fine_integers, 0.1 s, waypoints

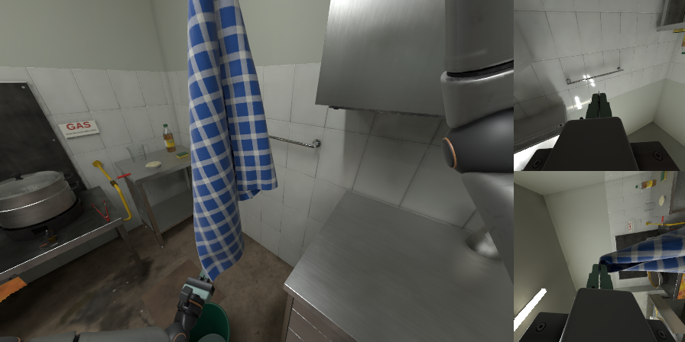R 468 13 1628, 66 75 6, -15 20 -97, 2. L 532 96 906, 92 -36 17, 37 93 0, 2. Head -5 28. Camera 131 -8 1429, 88 -8 -47, -9 -100 0
46781,1312,162754,-13509,7119,-3728,240,53192,9551,90585,2590,13832,-3123,198,-859,4879

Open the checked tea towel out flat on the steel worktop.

44445,-2501,158754,-14476,6607,-4634,2,55528,13365,96585,2636,13871,-3099,40,-935,4912
